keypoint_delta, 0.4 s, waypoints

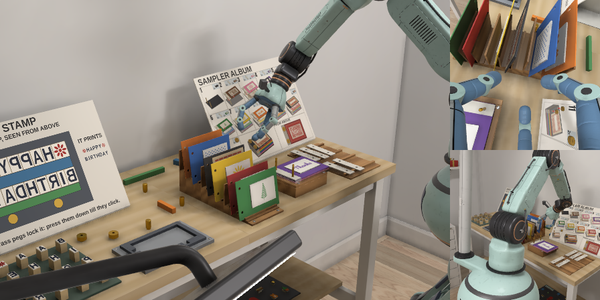R 80 666 1775, -50 74 -46, -52 17 84, 56, tips 0 -43 146, 28 16 146, -29 16 147. Base. Camera 821, 0 38 93, 100 -1 0

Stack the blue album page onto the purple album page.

R471515526466452490488442430t500519500i488493500m512493500 B500500500
